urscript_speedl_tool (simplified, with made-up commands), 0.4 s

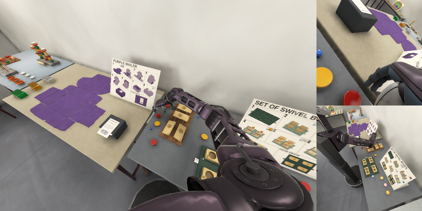R 11 590 458, 0 100 0, -98 0 18, 51, tips 13 7 105, 20 71 106, 5 71 105, -8 34 55, -18 33 50. Base. Camera 646, 0 76 66, 100 0 0

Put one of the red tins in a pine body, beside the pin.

speedl(in_tool([0.015, 0.017, 0.067, 0.00, 0.00, 0.00]), a=5)
rq_move(94)
set_thumb([0.000, 0.000, 0.000])
set_index([0.000, 0.000, 0.000])
set_middle([0.000, 0.000, 0.000])
set_ring([0.000, 0.000, 0.000])
set_little([0.000, 0.000, 0.000])
set_base([0.000, 0.000, 0.000])
